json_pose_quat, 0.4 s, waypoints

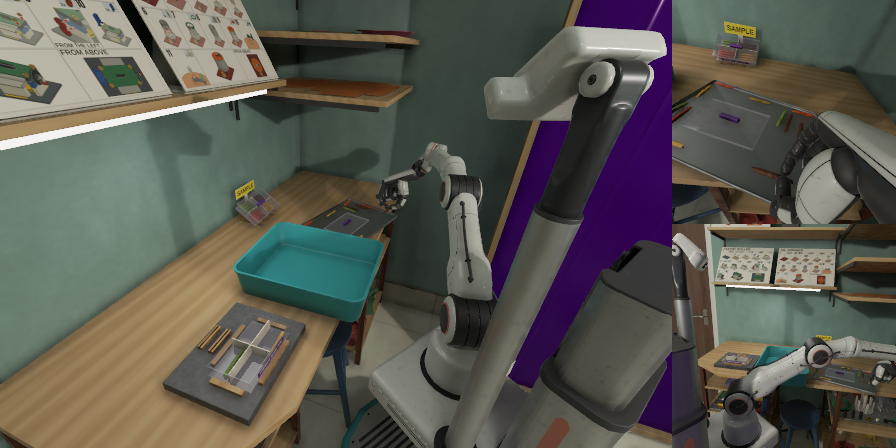R 662 -326 45, -19 34 -92, 95 31 -9, 0, tips 24 54 154, 26 78 157, 9 63 90, -14 59 81, -31 59 73. Base. Camera -177 585 652, 69 -52 -49, -58 -81 4
{"arm": {"position": [0.662, -0.326, 0.045], "rotation": [0.184, -0.583, -0.787, -0.081], "gripper": 0.000, "thumb": [0.024, 0.054, 0.154], "index": [0.026, 0.078, 0.157], "middle": [0.009, 0.063, 0.090], "ring": [-0.014, 0.059, 0.081], "little": [-0.031, 0.059, 0.073]}, "base": [0.000, 0.000, 0.000]}

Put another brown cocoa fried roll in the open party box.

{"arm": {"position": [0.632, -0.251, 0.101], "rotation": [0.186, -0.582, -0.788, -0.078], "thumb": [0.026, 0.058, 0.152], "index": [0.027, 0.073, 0.155], "middle": [0.009, 0.064, 0.091], "ring": [-0.015, 0.060, 0.081], "little": [-0.031, 0.059, 0.075]}}
